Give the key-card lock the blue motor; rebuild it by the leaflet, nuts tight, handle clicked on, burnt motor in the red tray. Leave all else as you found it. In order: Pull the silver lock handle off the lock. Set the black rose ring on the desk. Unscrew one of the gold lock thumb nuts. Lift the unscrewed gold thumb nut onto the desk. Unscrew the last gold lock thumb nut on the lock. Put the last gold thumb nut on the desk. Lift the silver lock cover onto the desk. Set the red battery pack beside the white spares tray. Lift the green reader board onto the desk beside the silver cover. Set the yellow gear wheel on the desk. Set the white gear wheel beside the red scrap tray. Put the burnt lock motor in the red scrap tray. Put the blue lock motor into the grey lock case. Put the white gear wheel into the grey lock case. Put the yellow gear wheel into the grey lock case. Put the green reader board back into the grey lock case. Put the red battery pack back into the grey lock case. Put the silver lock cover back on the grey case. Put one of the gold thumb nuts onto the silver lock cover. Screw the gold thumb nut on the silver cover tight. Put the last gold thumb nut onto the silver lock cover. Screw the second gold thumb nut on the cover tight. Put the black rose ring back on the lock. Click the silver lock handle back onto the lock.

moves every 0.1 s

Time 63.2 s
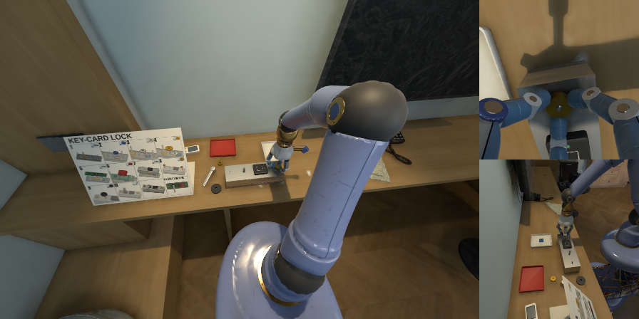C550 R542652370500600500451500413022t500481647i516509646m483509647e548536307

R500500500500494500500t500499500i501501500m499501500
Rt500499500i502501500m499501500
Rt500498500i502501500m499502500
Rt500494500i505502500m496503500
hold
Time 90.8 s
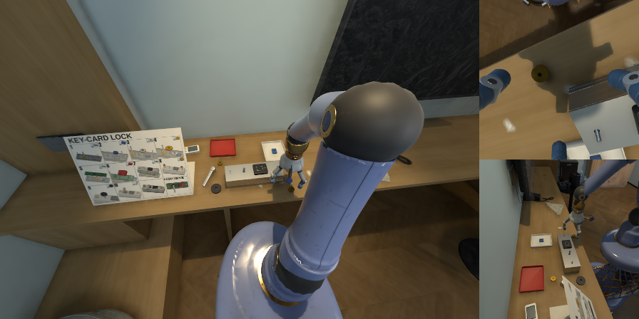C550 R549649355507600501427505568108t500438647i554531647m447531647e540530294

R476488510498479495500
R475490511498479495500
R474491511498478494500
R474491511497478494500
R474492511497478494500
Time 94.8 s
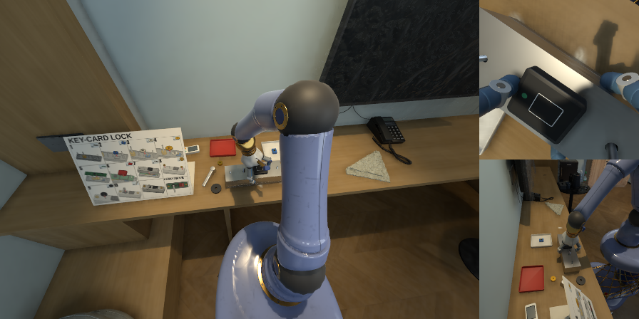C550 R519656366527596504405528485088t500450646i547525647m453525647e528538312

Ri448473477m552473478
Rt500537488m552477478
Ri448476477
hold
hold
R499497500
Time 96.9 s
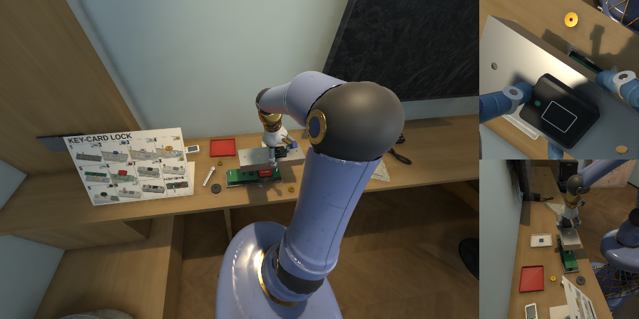C550 R540629369527596504405527485077t500464644i546522646m453522646e535530295

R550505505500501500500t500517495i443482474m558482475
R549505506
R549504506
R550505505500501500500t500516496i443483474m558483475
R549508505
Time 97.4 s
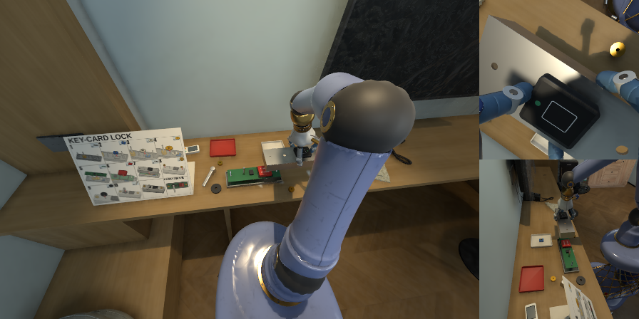C550 R567633373526596503404526487077t500463645i546522646m454522646e542531299

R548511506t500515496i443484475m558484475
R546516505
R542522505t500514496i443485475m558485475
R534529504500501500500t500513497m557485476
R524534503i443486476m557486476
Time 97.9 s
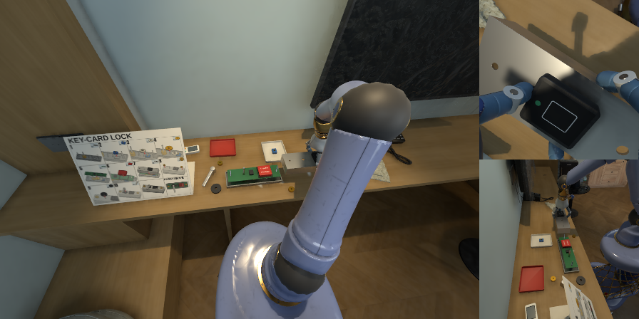C550 R588645376526597503404526487077t500463645i546522646m454523646e550537309

R513538501t500512497
R504537501
R500531500t500511497i443487476
R498523500
R498512500m557487477
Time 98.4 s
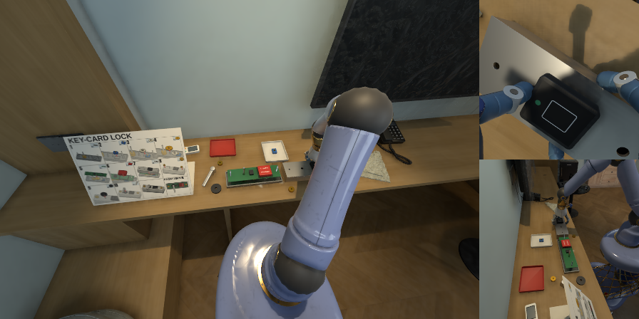C550 R591661377526596503404526488077t500463646i546522646m454523646e554544318

hold
Rm557487477
hold
R499504500t500509498i452485483m548485484
R499503500t500503500i484495499m516495499
R499502500t500499500i500501500m500501500
R500502500i501502500m499502500
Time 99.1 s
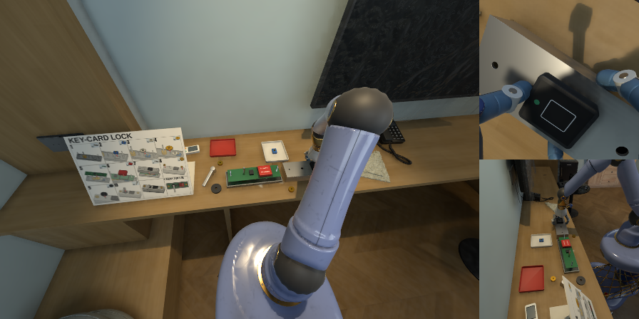C550 R591661377526597503404526488080t500461646i548522646m452522646e555544318

Rt500499499m499502500
Rt500498500i501502500m499502500
Rt500492500i503504500m497504500
Rt500479501i508509500m492508500
Rt500476500i509509500m491508500
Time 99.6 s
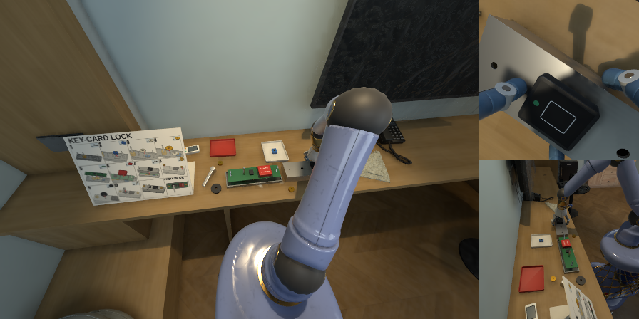C550 R591661376526596503404526488090t500456646i551525646m449526646e554544319

Rt500487500i505505500m495505500
R500499500t500497500i500501500m500501500
R500498500i497499500m503499500
R500496500i496498500m504499500
R500486500m503499500
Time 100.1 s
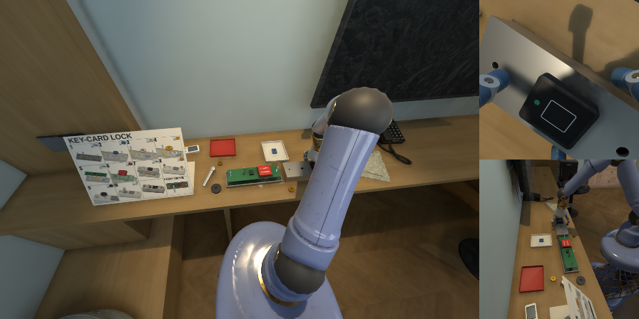C550 R591661376526596503404526488109t500439646i555531646m445531646e554544318

R498476499
R490471498501504502500i499500500
R479473498502509503500t500501500i497499500m503498500
R465480496503516505500t500507500i492496500m508496500
R453489495504522506500t500511500i489494500m511494500
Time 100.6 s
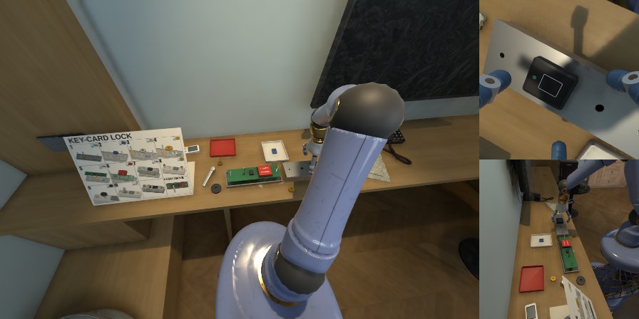C550 R582648375523597503403523501101t500441646i550529646m450529646e550537310

R447495494504525507500t500510500i489494500m511494500
R446497494504525508500t500507500i491495500m509494500
R446498493503525508500t500504500i496497500m504497500
R446498493502525508500t500503500i497498500m503498500
R446498494502526508500t500504500i498499500
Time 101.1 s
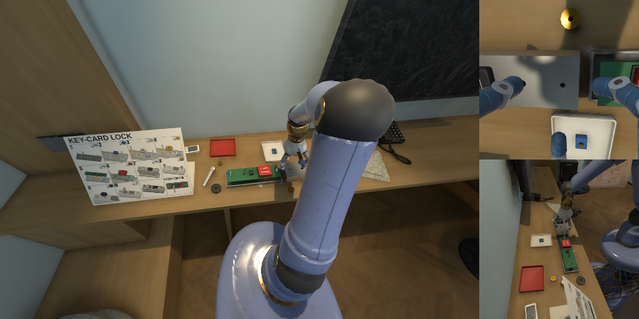C550 R554646371512599501411510545076t500452646i539522646m461522646e541534305

R446499494502525508500t500501500i499500500m501500500
R450502494501523508500t500509499i489494498m511494498
R455507495500521507500t500502500i499500500m501500500
R469514497500515505500t500507499i492495499m508496499
R484518499500508503500t500498501i504502501m496503501
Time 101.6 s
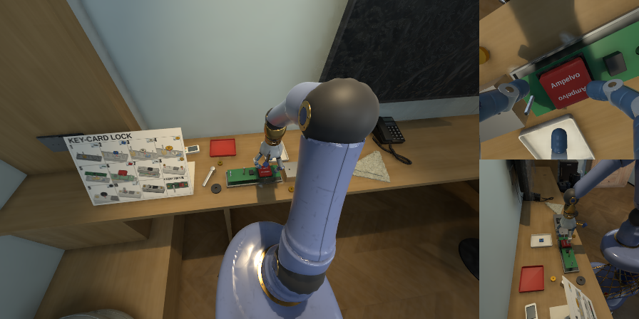C550 R530648368501600500435501576063t500459646i533519646m467519646e535533304

R494513499m496502501
hold
Rt500499500
hold
R500501501
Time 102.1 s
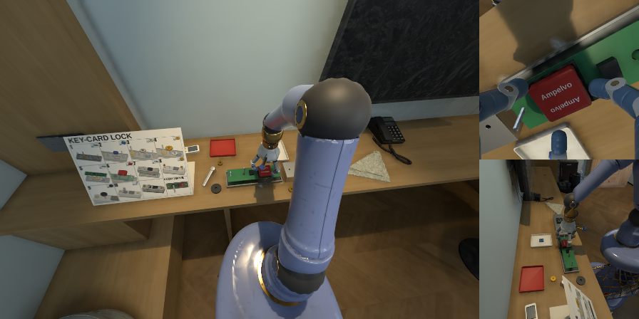C550 R528652367500600500437500577069t500457647i536521647m463521647e535534306

R500505501
R500509502
R501511501
R501510501
R500506500
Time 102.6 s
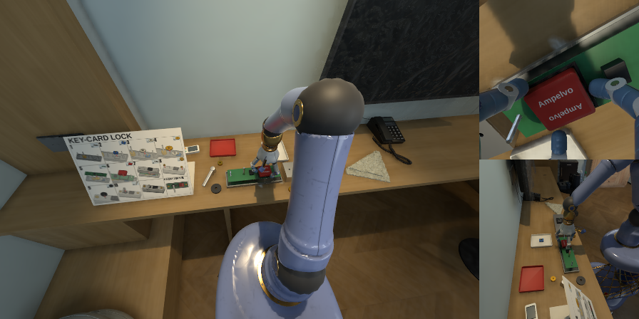C550 R528656368500600500437500577069t500457647i536521647m463521647e535536309

hold
hold
Rt500503500i498499500m503498500
Rt500505500i496497500m505497500
Rt500505500i496497500
Rt500505500i496497500m505497500
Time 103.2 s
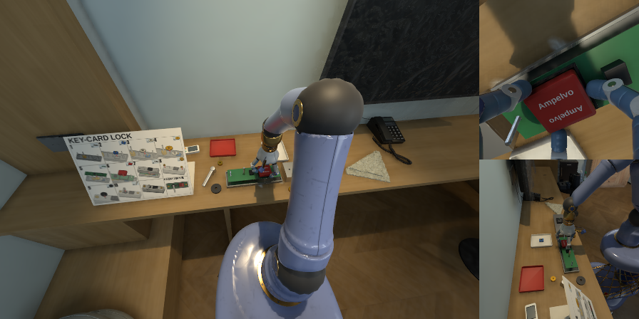C550 R528656368500600500437500577061t500461647i534519647m467519647e535536310

Rt500501500i495498500m505497500
Rt500503499i496498499m503498499
Rt500507498i491495497m508495497
Rt500512497i487492495m514492495
Rt500512497i486492496m515492495
hold
Rm513491496
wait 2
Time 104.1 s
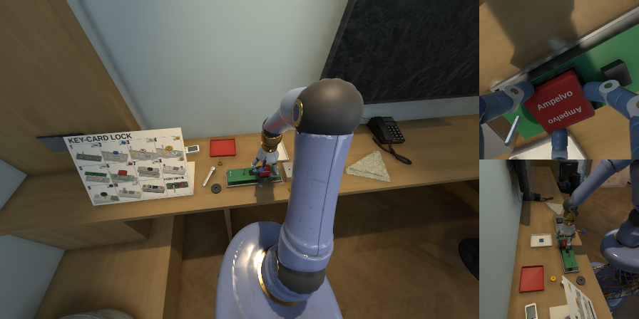C550 R528656368500600500437500577056t500463646i531518646m469518646e535536310

R500489501
R499480504
R496483516
R492494530
R489503543499501499500
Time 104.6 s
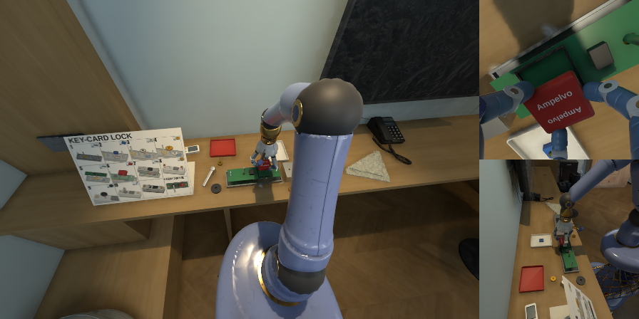C550 R526651375500600500437500578056t500463646i530517646m469518646e534537311

R487508550500502499500
R486511553
R486512553501501500500
R485512553501501500500i489492496m512490496
R485512553501502499500
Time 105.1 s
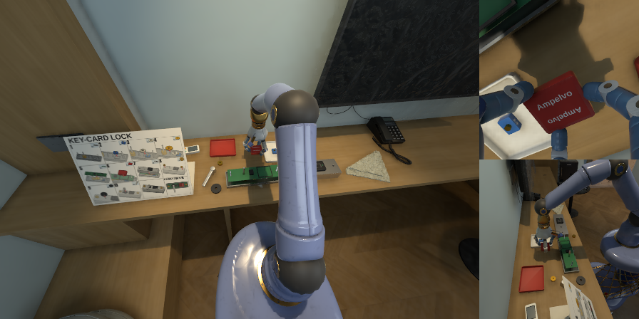C550 R518656402501600498439502579056t500463646i530517646m469518646e529554332

R488515545
R490519535502501500500
R495523521
R498523508
R499515502
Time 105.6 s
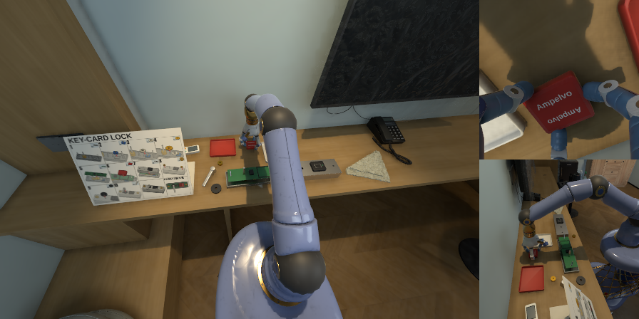C550 R514667417501600499440502580056t500463646i530517646m469518646e526571343

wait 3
Rt500506498i495496498m506495498
Rt500501500i499500500m501500500
Rt500499500i501501500m499501500
Rt500499500i501501500m499501500
Rt500498500i502501500m498501500
Rt500498500i502501500m498501500
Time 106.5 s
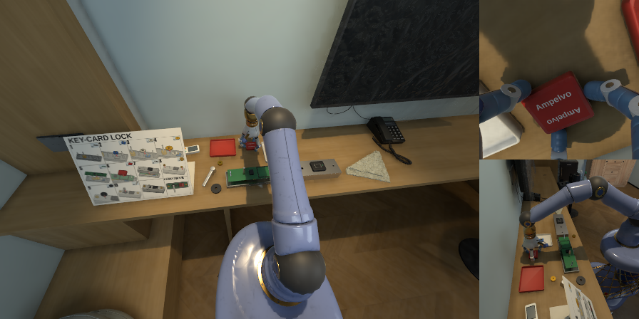C550 R514668417501600500440501580061t500460647i532518646m467519647e526571344

R500498500t500498500i502501500m498501500
R500495499t500499500i503502500m498501500
R500486499m498501500
R500477496500498500500
R500473483500494500500
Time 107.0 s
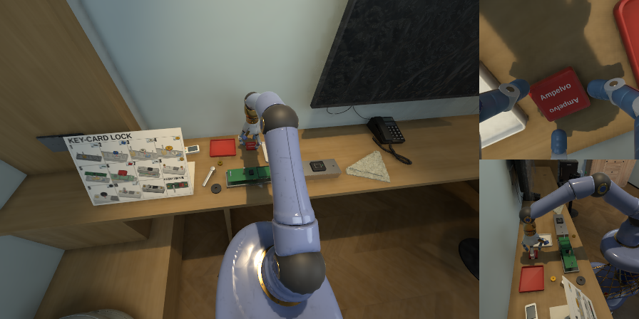C550 R514662415501600500439501579066t500459647i535520646m465520647e526568342

R499473469499490500500t500503500i498499501m502499500
R498475458499486500500t500508500i493496501m508496500
R498476452499483500500t500512500i490494500m510494500
R498477450499483500500t500512500i489494500m510494500
R498477449498483501500t500502499i496498499m503498499
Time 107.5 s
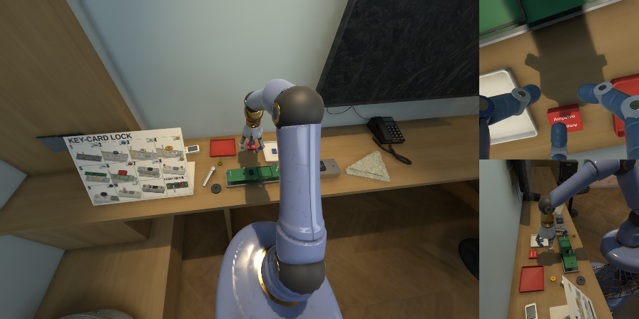C550 R513648392501600501420500559042t500472647i525514647m475515647e529547325

R498478449498483501500t500506498i492495497m508495497
R498479451499483500500t500503500i498499500m503498500
R497484452499483500500t500503499i496498499m503498499
R498493457498485500500t500506499i492496498m507496498
R499508471498490500500t500499501i500500501m499501501
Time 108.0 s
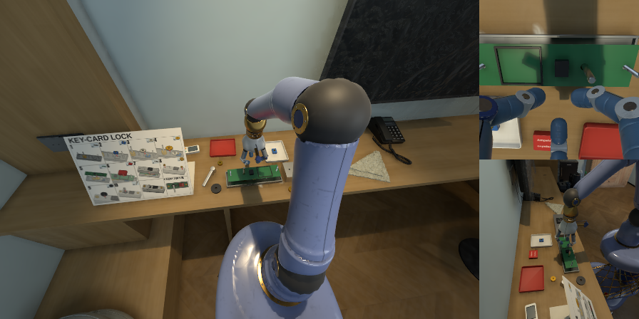C550 R513641370500600501407499536030t500476645i519511645m480511645e533533304

R499521485498495500500t500502500i497498500m503498500
R499527494499497500500t500498501i505503502m496502502
R500526498
R500516499m497502501
R500506500
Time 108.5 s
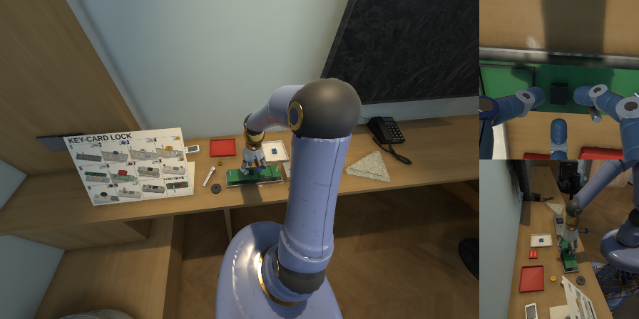C550 R512652366500600500405500531034t500475646i522513647m478512646e532535307

hold
hold
R500505500
R500510500500501500500
R500511501
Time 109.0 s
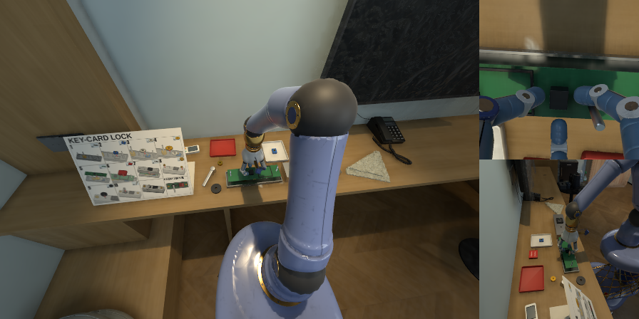C550 R513655366500600500405500532035t500475646i522513647m478513646e532536309

R500509500
R500506500
hold
hold
Rt500502500i498499500m502499500
Rt500504500i496497500m504498500
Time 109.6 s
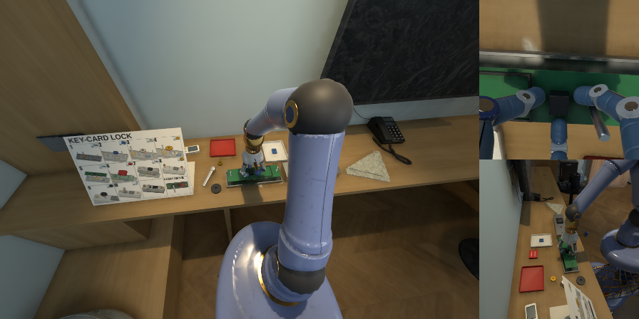C550 R512657366500600500405500532033t500476646i521512647m479512646e532537311

hold
Rt500504500i496497500m504498500
Rt500504500i495498500m504498500
Rt500504500i495498500m504498500
Rt500499500i500500499m504498500
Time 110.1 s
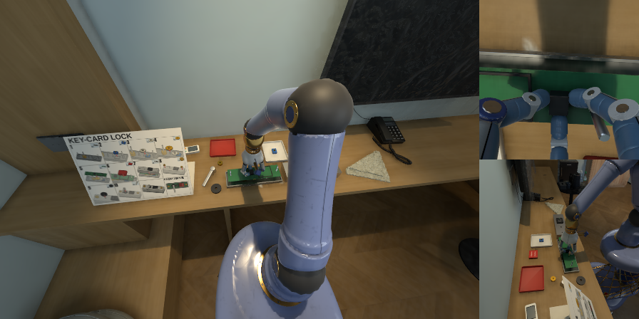C550 R512657366500600500405500532022t500481647i517510647m484509647e532537311

Ri500500499m504498500
Rt500501500i498498499m501500500
Rt500510497i487492495m510494495
Rt500516493i480488489m517490489
Rt500515492i480488488m517490488
Rt500515492
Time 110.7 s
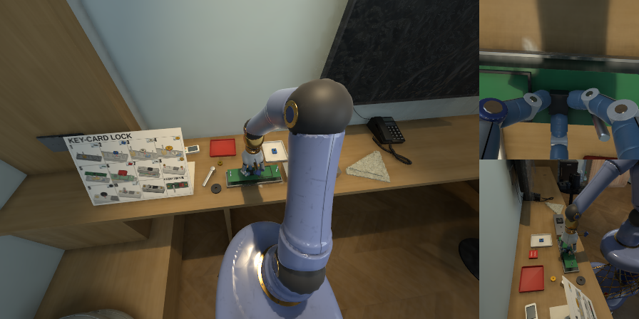C550 R512657366500600500405500532016t500482646i514509646m488507645e532537311

Rm516491490
hold
Ri481488488
hold
R500498500
R500490500
R500480500
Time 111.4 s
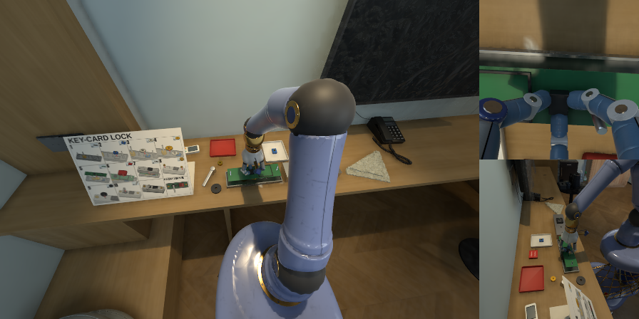C550 R512654366500600500405500532016t500482646i514509646m488507645e532536309

R500474499
R500472499t500516492i480486487
R501472500t500518490i477485484m519489488
R502473500t500520489i475484482m521488486
R507480501
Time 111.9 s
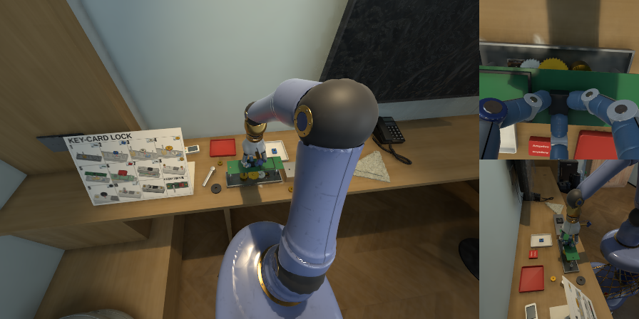C550 R513640366500600500405500532016t500483646i514509646m488507645e533532301

R514486502499500500500i475483482
R526494503t500520489
R537500504499500500500
R544505505498501500500
R548507506
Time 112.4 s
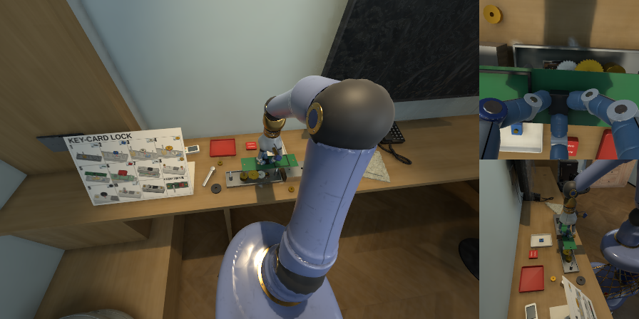C550 R528639368499600498405500532016t500483646i514509646m488507645e537532300

R549507506499501499500
R549506505499501499500
R550506505498501499500
R549507506
R550507506499500499500
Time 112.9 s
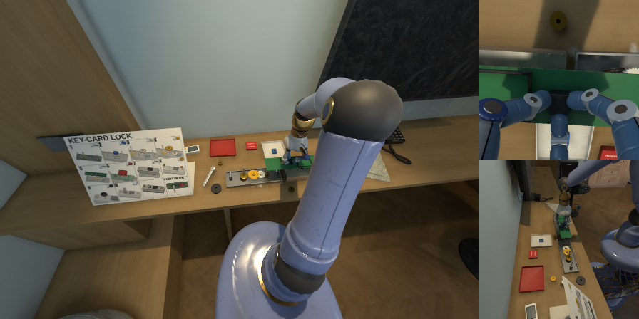C550 R557643372500600496406501533016t500483646i514509646m488507645e545535306

R549506506499500499500
R549506506499501499500
R549507506499501499500i476482482m520489487
R545509505499501499500
R538510504
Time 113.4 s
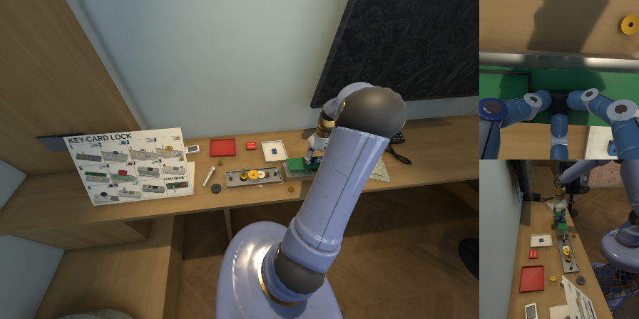C550 R581647376500600493406502534016t500483646i514509646m489507645e555541314

R525513503
R514515502
R505510500
R501503500
R500499500500500500500
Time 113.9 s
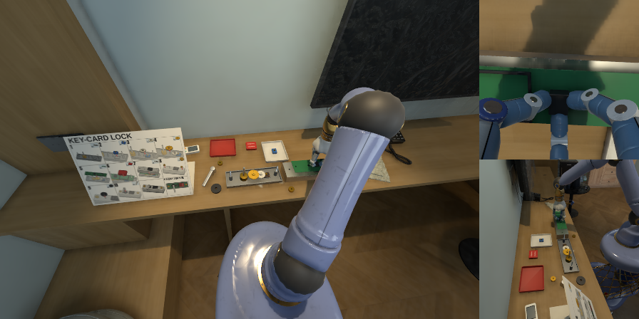C550 R587652377500600493406503534016t500483646i514509646m489507645e559545317

hold
hold
R499500500
R499502500501500499500
R499504500t500521489i476481481m519489488
R499504500
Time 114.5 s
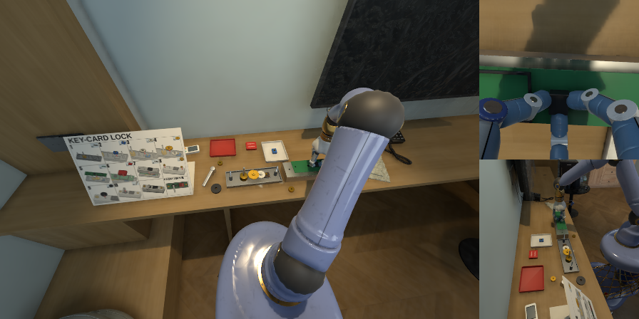C550 R587653377501600494406503534016t500483646i514509646m489507645e559545317

R500505501
R500505500
R500505500
R500500500
hold
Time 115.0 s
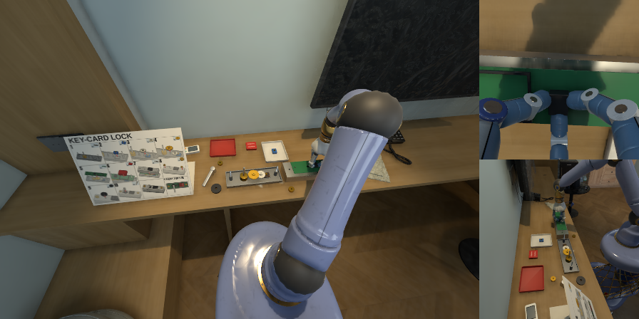C550 R587654377501600494406503534015t500483646i514509646m489507645e559545318

hold
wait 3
R500499499t500514493i483487489m512493493
Rt500503499i496497498m503498499
Rt500499500i501500500m499500500
Rt500499500i501500500m499501500
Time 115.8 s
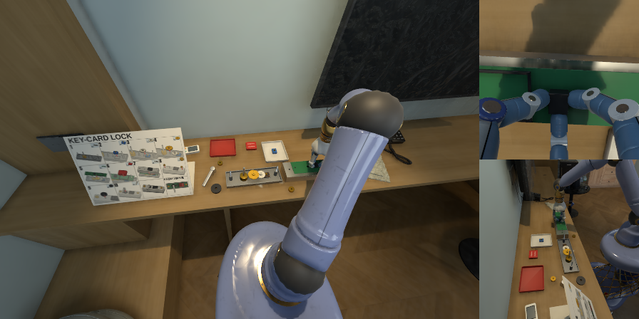C550 R586654377501600494406503535020t500480647i516510646m487507645e559545318

Rt500499499i501500499m499501499
Rt500498499i501501499m498501499
R500499500t500496500i504502500m494503501
R500496500t500495500i505502500m494504501
R500490500t500498501m495503502
R500486500i502501501m497502501
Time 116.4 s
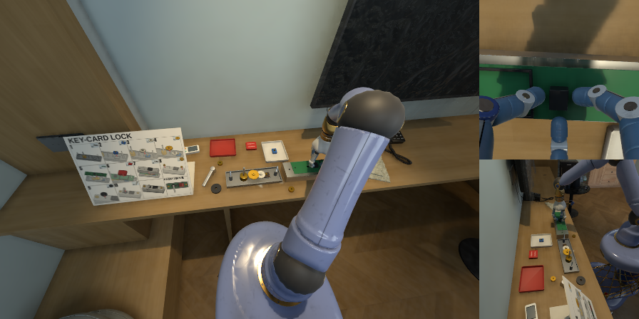C550 R586651377501600494406503535032t500475646i521512646m481511646e559544317

R500489500
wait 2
Rm499500500
Rt500499500
Rt500491503i507504503m492504503
Rt500473505i523513505m477514505
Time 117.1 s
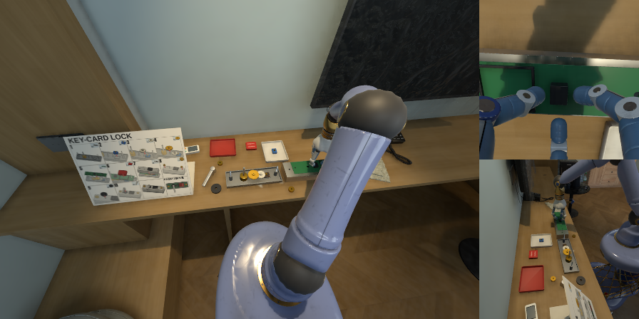C550 R587650377501600494406503535037t500473648i523513648m477513647e559543316

Rt500457503i539522502m461523503
Rt500458497i540523496m460524497
Rt500470494i528516494m472516494
Rt500484496
Rt500493498
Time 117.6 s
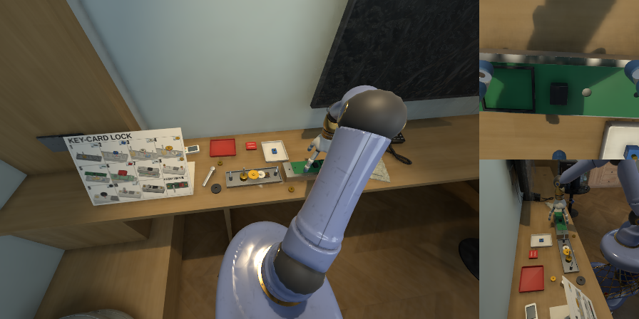C550 R587650377501600494406503535142t500420647i569540647m431540647e559543316

hold
hold
R495498499t500510500i495497500m505497500
R488497498501499500500t500514500i490495500m510494500
R480497497t500512500i490494500m511494500
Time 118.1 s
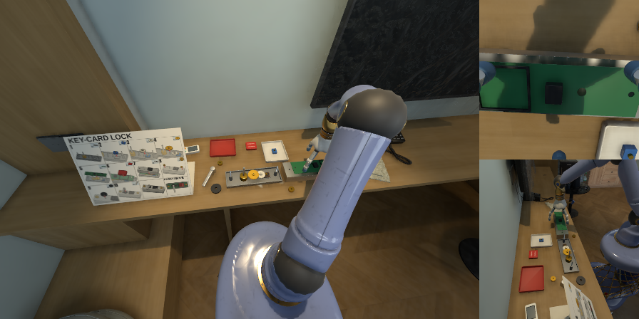C550 R584649376501600495406503534133t500427647i565537647m435537647e557542315

R474498497501499500500t500508500i490494500m510494500
R470499496500498501500t500505500i490494500m510494500
R469499496501498501500t500504500i490494500m510494500
R468499496t500505500i490494500m510494500
R468499496501499500500t500507500i490494500m510494500
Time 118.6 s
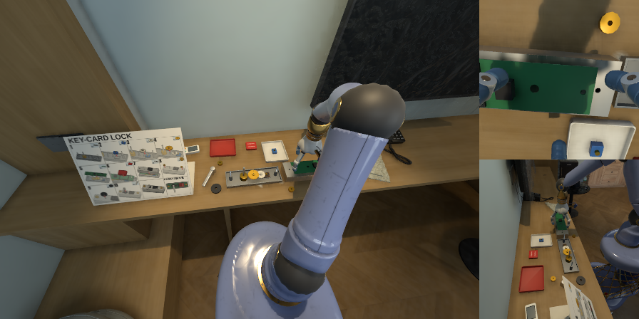C550 R569648374501600496405502532102t500437647i549528647m451528647e551538311

R468499496500498500500t500508500i490494500m511494500
R468499495500498501500t500508500i490494497m510494497
R467499495501498501500t500509500i490494493m510494492
R468498496501498501500t500509500i489494489m511494488
R468499496t500509499i489494489m510494489
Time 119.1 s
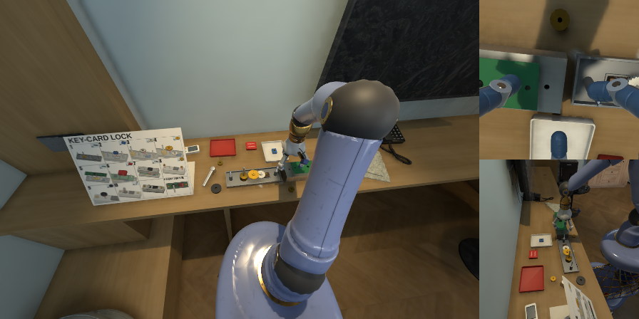C550 R552648371501600498404501528066t500451647i532518640m468518639e545535307

R468499496500498501500t500511493i490495493m510495494
R467499496501498500500t500512490i491495497m509495498
R468499495501498500500t500512488i491495499m510494499
R467499495t500511492i495497499m505497499
R467501495500498501500t500508496i495497500m504498500
